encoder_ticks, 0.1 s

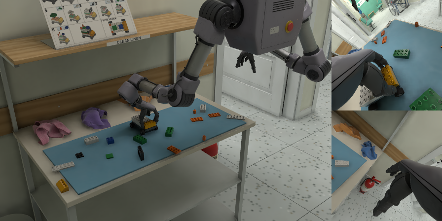R joints -26 19 139 9 -75 14, 332 -309 237, 0 0 -100, 100 0 0, 96, tips 15 -12 123, 26 105 124, 5 106 125, -16 106 122, -40 102 103. L joints 8 18 82 54 -91 -93, 405 299 61, 0 0 -100, 1 100 0, 57, tips 15 -11 124, 24 -83 125, 5 -83 124, -12 -43 56, -27 -36 54. Torso joints 603. Base. Camera -948 1187 935, 72 -53 -44, -60 -80 -1
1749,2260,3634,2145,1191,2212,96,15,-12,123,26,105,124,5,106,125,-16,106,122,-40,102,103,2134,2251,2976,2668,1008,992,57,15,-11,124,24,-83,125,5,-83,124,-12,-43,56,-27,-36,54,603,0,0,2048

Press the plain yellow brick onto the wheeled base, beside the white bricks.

1745,2268,3639,2147,1191,2219,96,15,-12,123,26,105,124,5,106,125,-16,106,122,-40,102,103,2133,2246,2961,2660,1015,983,42,19,-49,115,22,-63,123,5,-64,120,-12,-42,56,-27,-36,54,602,0,0,2048
